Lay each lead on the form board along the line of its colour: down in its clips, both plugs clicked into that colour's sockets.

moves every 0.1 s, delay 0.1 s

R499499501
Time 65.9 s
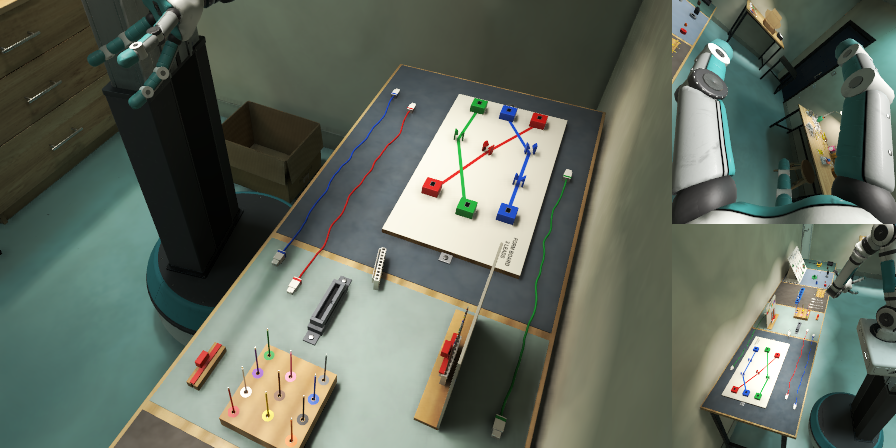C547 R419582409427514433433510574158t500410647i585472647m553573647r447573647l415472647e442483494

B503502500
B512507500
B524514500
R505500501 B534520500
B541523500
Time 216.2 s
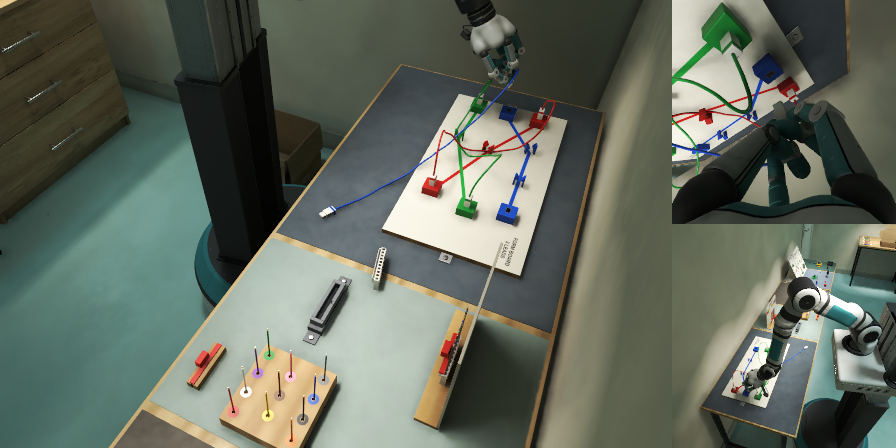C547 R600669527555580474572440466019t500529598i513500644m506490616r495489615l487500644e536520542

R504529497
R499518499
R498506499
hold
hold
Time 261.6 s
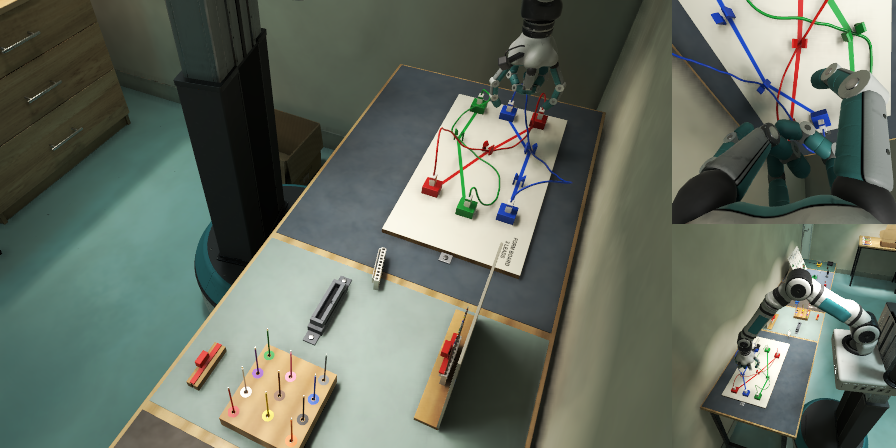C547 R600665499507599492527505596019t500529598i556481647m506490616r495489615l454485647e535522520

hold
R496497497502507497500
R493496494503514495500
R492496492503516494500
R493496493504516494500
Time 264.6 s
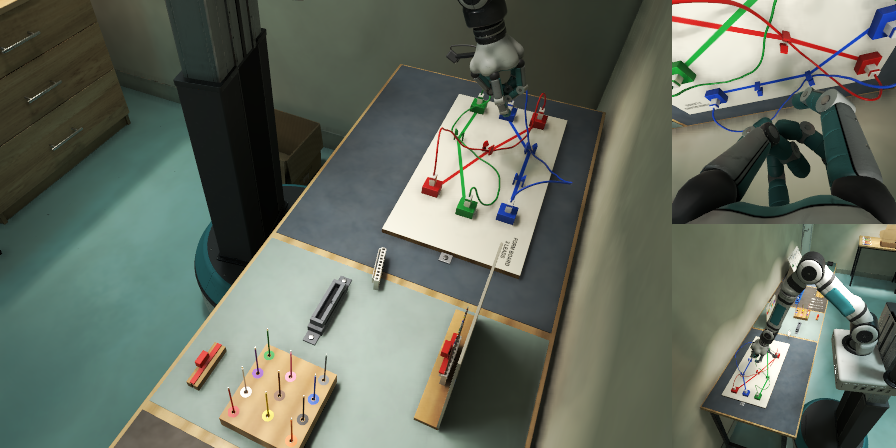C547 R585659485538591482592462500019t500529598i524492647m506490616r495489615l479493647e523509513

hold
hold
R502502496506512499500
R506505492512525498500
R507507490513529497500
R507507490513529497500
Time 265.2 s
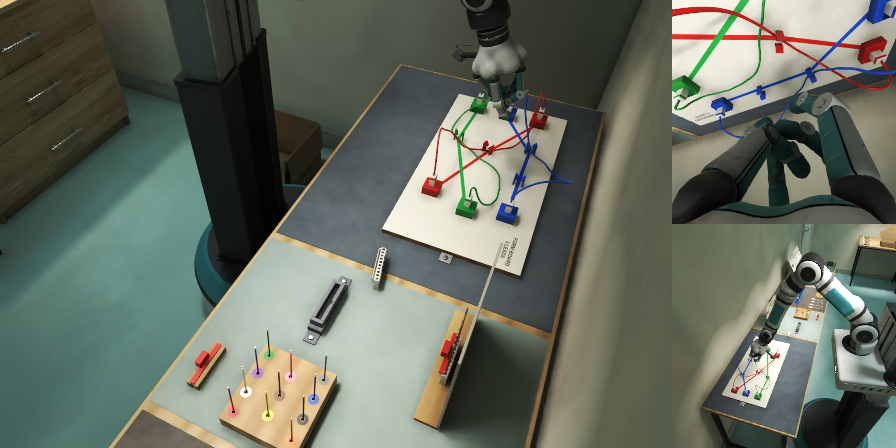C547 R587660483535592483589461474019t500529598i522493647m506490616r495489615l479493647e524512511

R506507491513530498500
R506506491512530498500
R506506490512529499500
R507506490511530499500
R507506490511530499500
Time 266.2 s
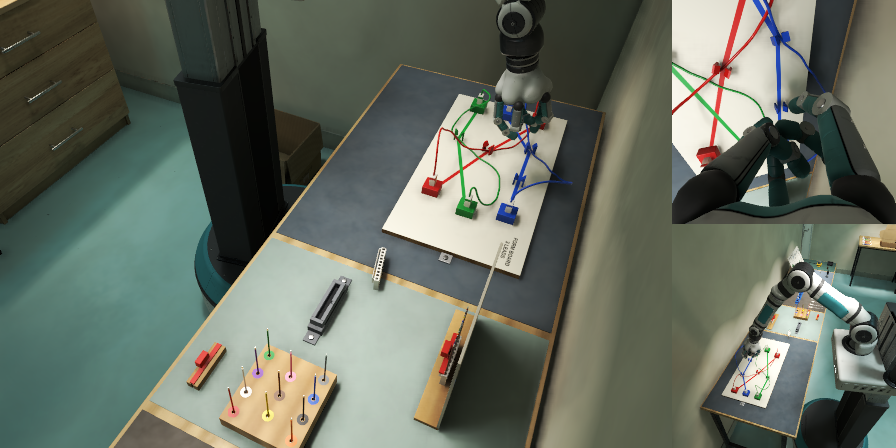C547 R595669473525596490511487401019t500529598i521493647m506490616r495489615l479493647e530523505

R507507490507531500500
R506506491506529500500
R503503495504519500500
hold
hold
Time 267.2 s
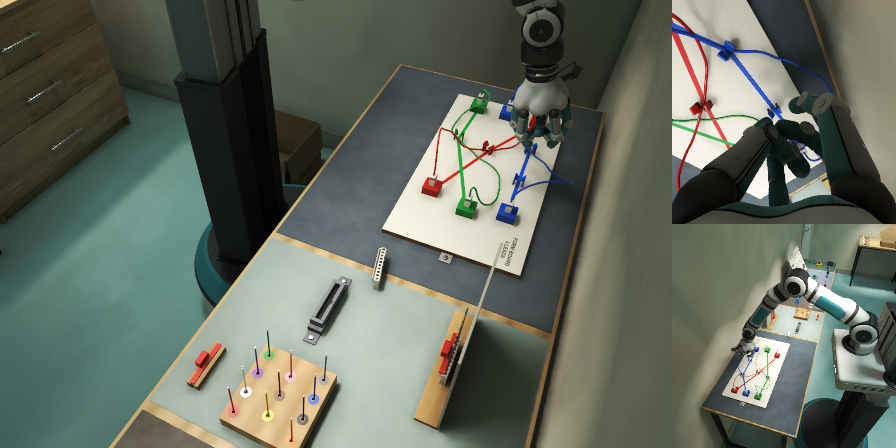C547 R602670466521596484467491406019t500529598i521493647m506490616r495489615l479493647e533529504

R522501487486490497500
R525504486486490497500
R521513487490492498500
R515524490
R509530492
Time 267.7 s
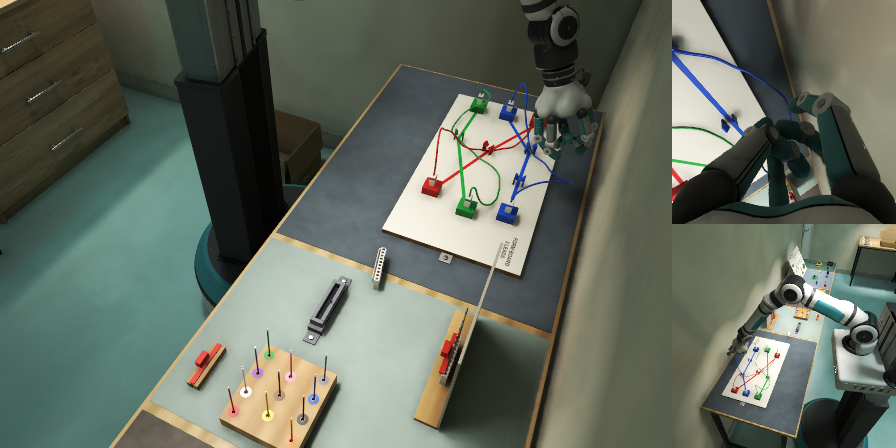C547 R615672459530589466483470406019t500529598i521493647m506490616r495489615l479493647e538536506

R506528493
R503522495
R501516497
R500510498
hold
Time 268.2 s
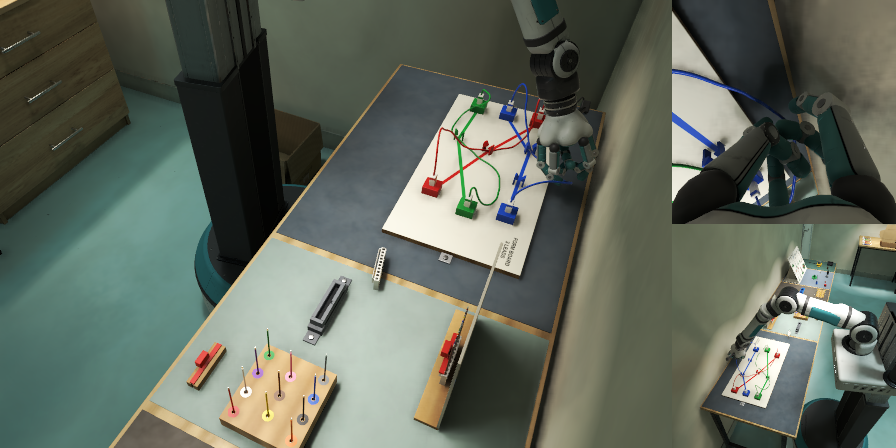C547 R618686456530589466483470406019t500529598i521493647m506490616r495489615l479493647e541551504

hold
hold
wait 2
Ri490503500l510503500
Ri484505494l516505494
Ri483506492l518506492
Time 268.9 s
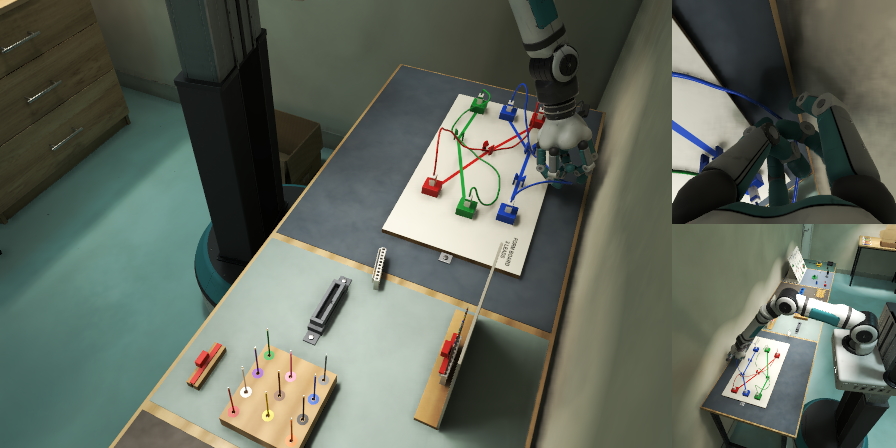C547 R619687456530589466483470406019t500529598i518494647m506490616r495489615l483495647e541552504

Ri482506490l519506489
Ri486504492
Rl513503492
hold
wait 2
R489492500501502506500
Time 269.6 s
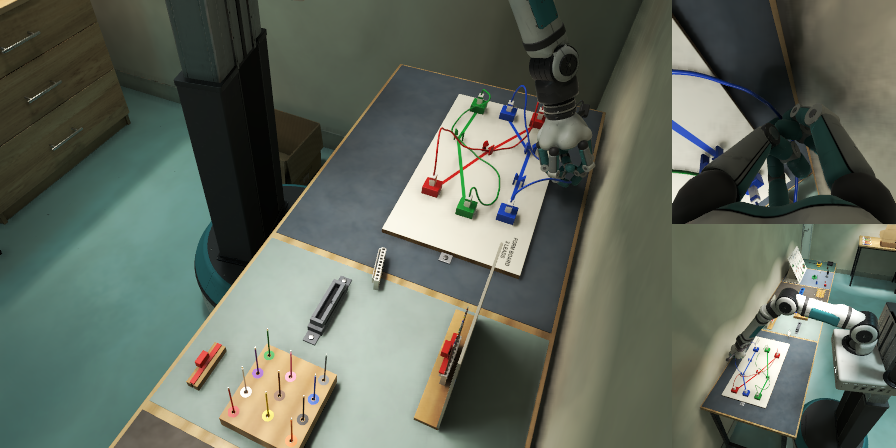C547 R619687456530589466483470406019t500529598i508500643m506490616r495489615l492500643e541552504

R478485502502505513500
R473485504506505515500
R472491504512505514500
R473496503516505512500
R473499502521504509500
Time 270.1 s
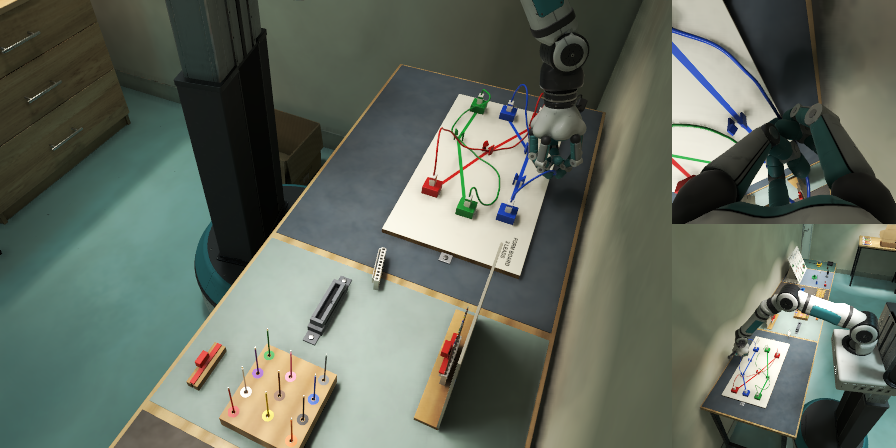C547 R608682457510596473482475405019t500529598i508500643m506490616r495489615l492500643e540546503

R474501501522503505500
R475504498516502502500
R477507496508501500500
R486505497503501500500
R495501499
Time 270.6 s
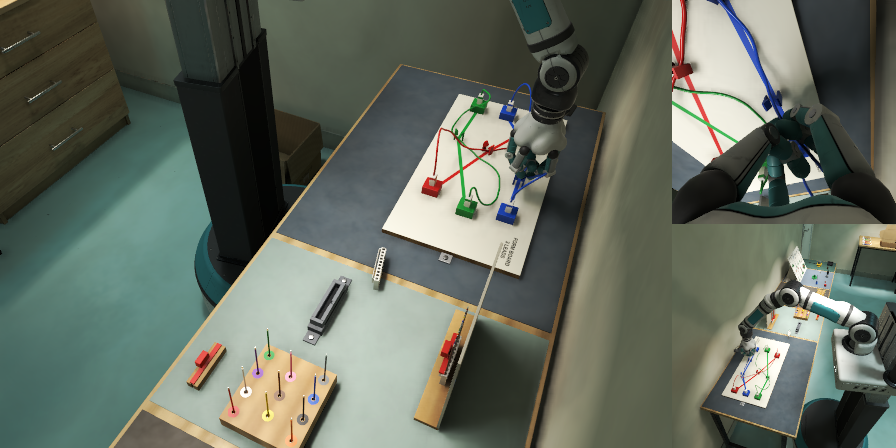C547 R593685457501600502479502402019t500529598i508500643m506490616r495489615l492500643e535547493

hold
hold
R499503500501500500500
R498507501
R498511501
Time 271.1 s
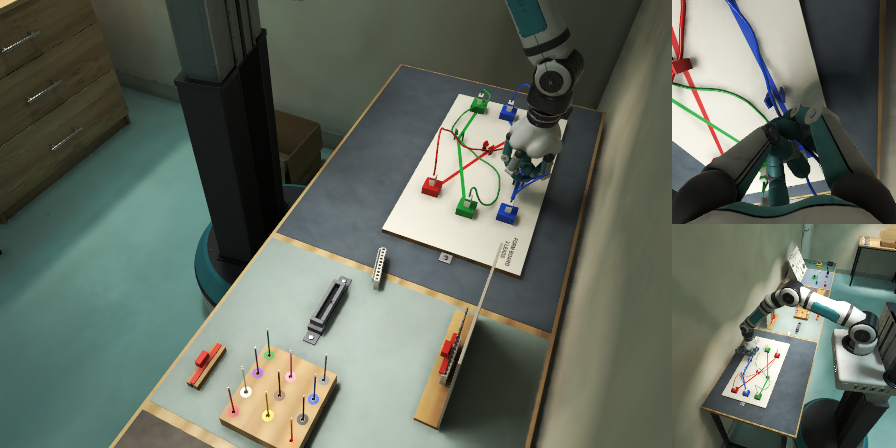C547 R593686457500600503478503402019t500529598i508500643m506490616r495489615l492500643e535549493

R499512500
R499510500
R499507500
R501503499500504499500
R503500498500508499500
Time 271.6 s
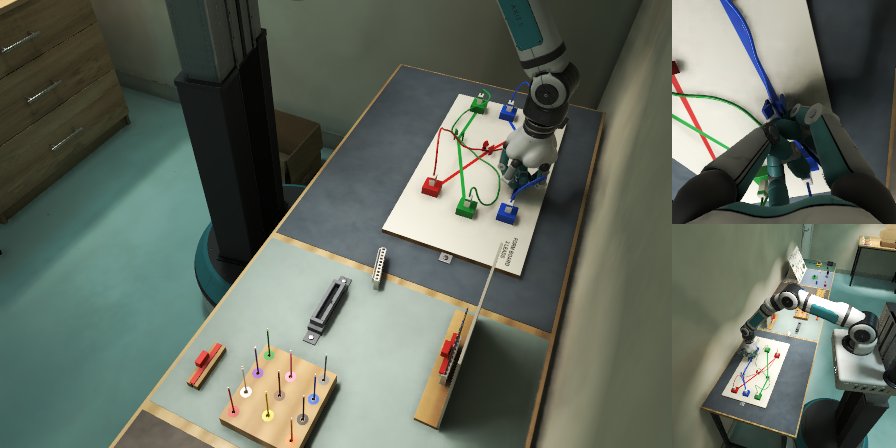C547 R593691457500600503478503402019t500529598i508500643m506490616r495489615l492500643e535553493

R503499499500510500500
R501499500500511500500
R500498500500511500500
R500498499500511500500
R500498500500507500500
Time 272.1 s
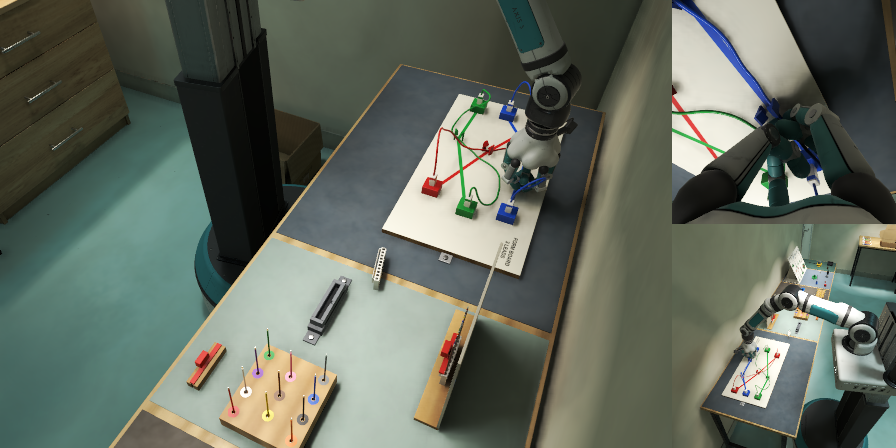C547 R595691457501600503459503409019t500529598i508500643m506490616r495489615l492500643e535554492

R499499500
hold
hold
Ri505495503l495496503
Ri509494501l491494501
Ri509494500l491494500
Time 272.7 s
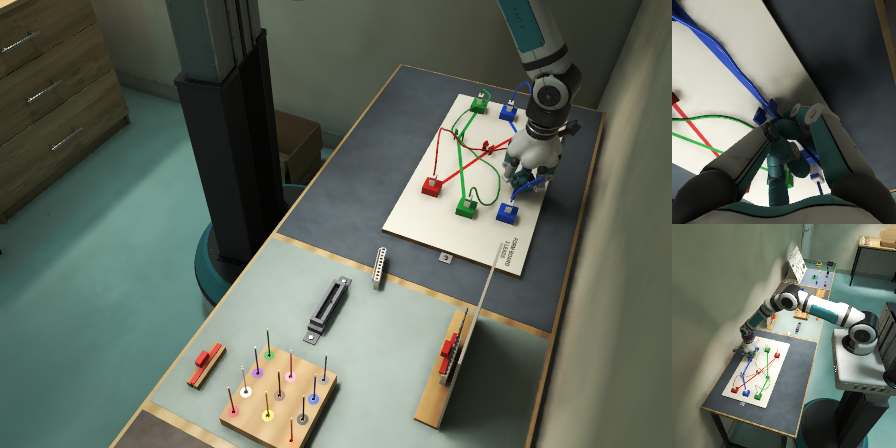C547 R595691457501600503456503410019t500529598i508500643m506490616r495489615l491500644e535554492

Ri510496500l490496500
Ri514495502l487495502
Ri516495503l485495503
Ri516495503l484495503
Ri517495502l484495502
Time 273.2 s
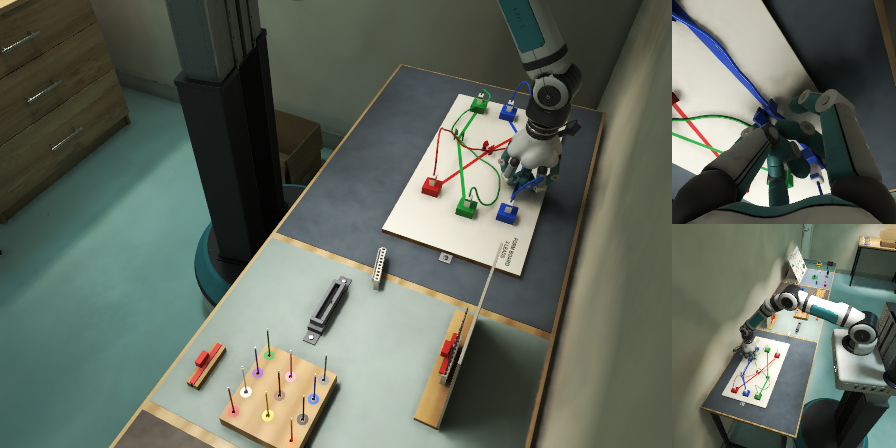C547 R595691457501600503456503410019t500529598i528491646m506490616r495489615l473491646e535554492

Ri517495501l484495501
Ri517495500l484495500
Ri516495499l484495499
Ri511496499l487496499
hold
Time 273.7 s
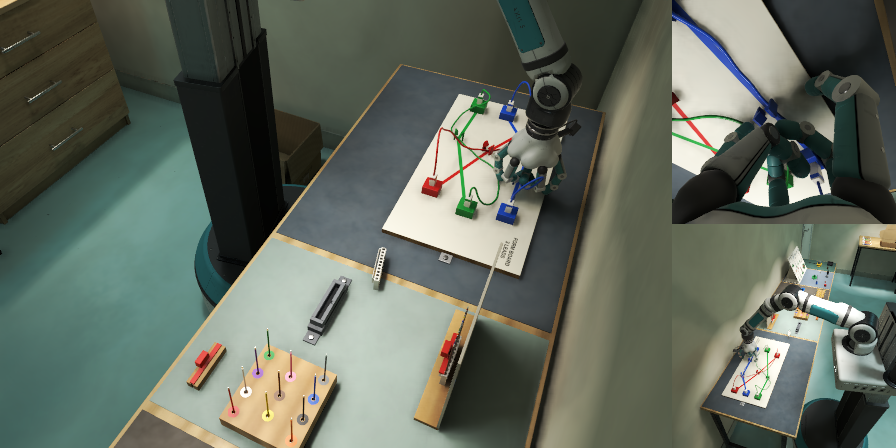C547 R595691457501600503456503410019t500529598i550484647m506490616r495489615l452484647e535554492

hold
R499499501
hold
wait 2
R500486502
R501471503
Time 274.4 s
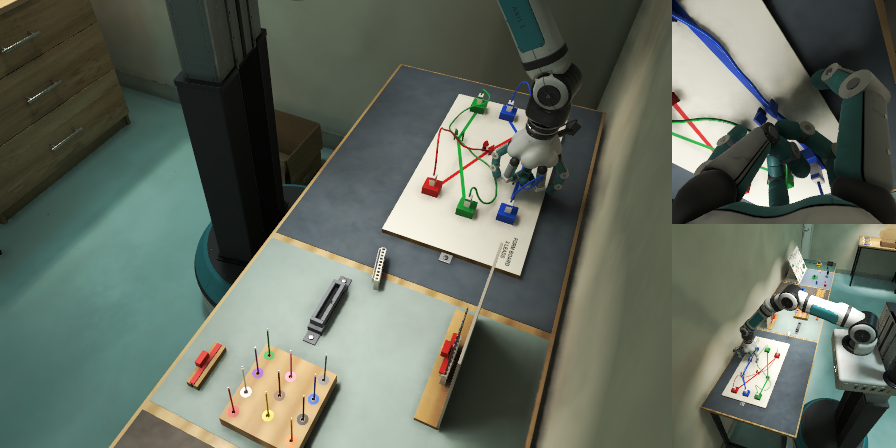C547 R595691457501600503456503410019t500529598i556482646m506490616r495489615l444482647e535552493

R501459504
R500454505
R499453506501502497500
R495457507503506494500
R491464507504512488500
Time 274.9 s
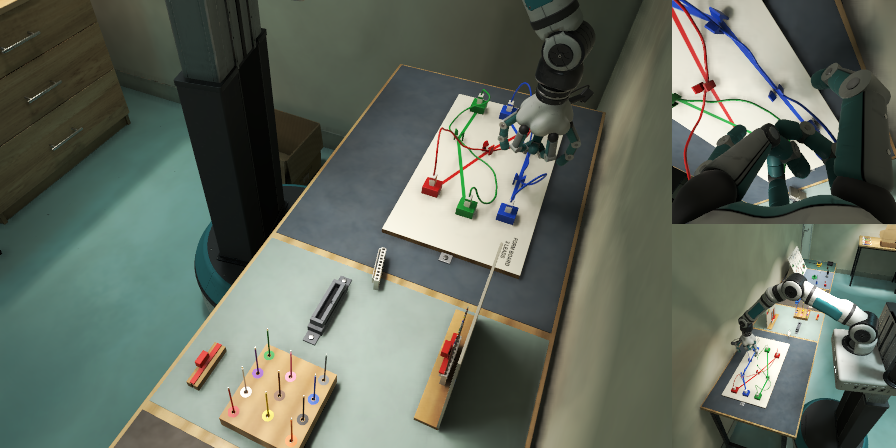C547 R595671459503600503455505411019t500529598i556482646m506490616r495489615l444482647e532536496

R488470507504517483500
R485472508502521482500
R484472509499522484500
R482470510493523488500
R481469511489524492500
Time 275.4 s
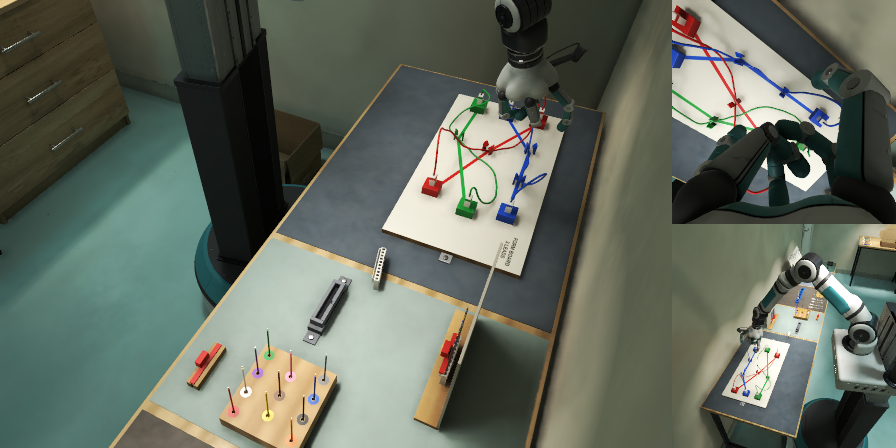C547 R589652464534594498430524433019t500529598i556482646m506490616r495489615l444482647e516509502

R487478509492516495500
R494491504497506498500
hold
R499501499500500500500
hold
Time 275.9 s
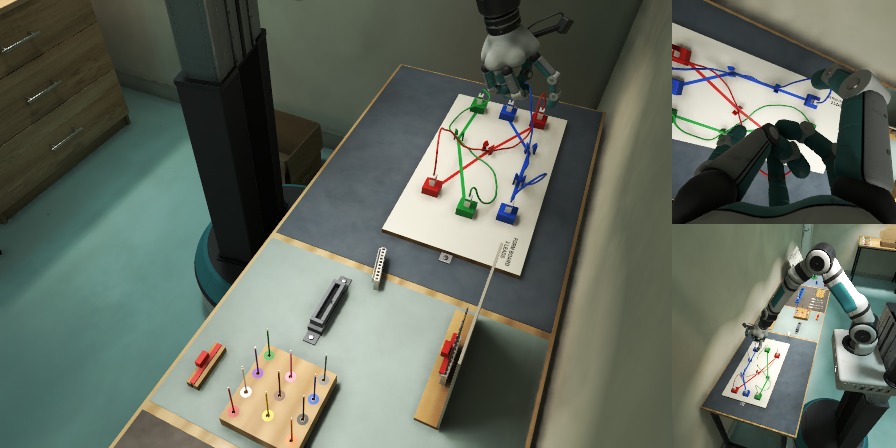C547 R585644466538591482420523445019t500529598i556482646m506490616r495489615l444482647e513503508

hold
hold
hold
hold
hold
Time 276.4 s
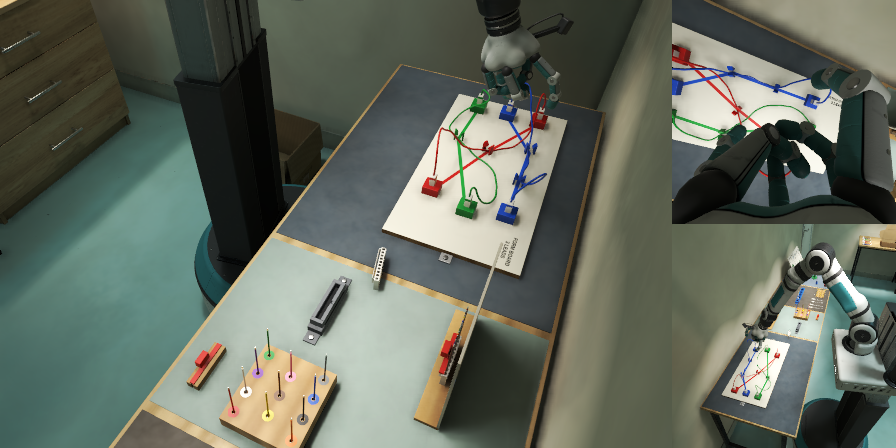C547 R585645466538591482420523445019t500529598i556482646m506490616r495489615l444482647e513503508

hold
hold
hold
hold
hold
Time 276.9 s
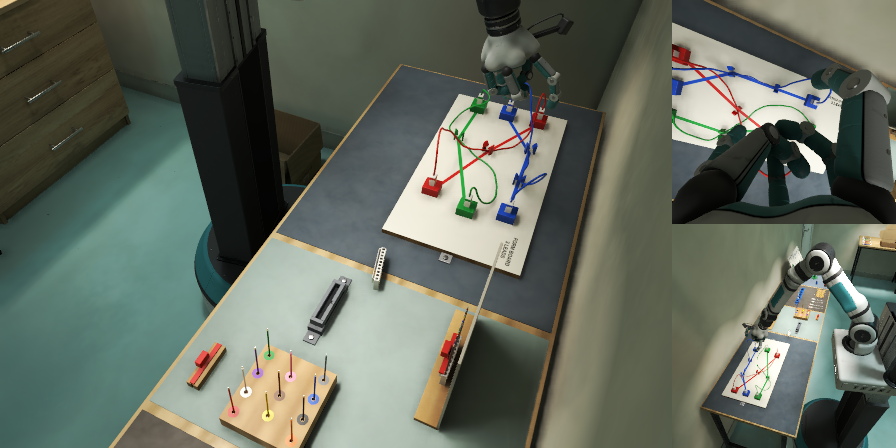C547 R585645466538591482420523445019t500529598i556482646m506490616r495489615l444482647e513503508

hold
hold
hold
hold
hold
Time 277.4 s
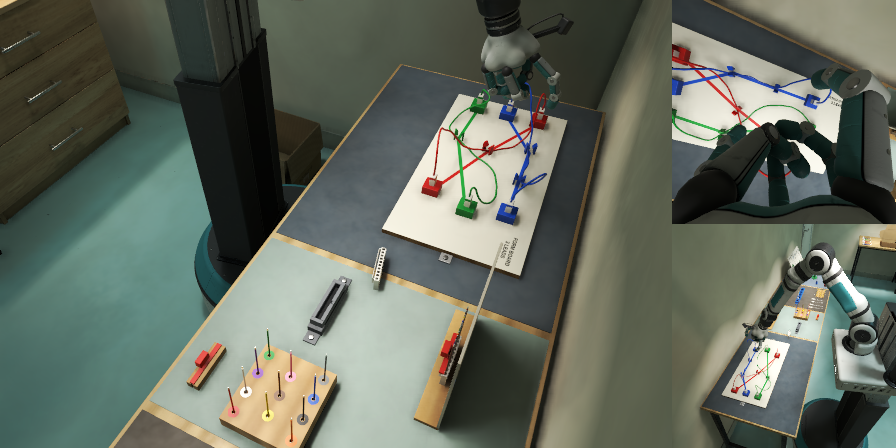C547 R585645466538591482420523445019t500529598i556482646m506490616r495489615l444482647e513503508

done
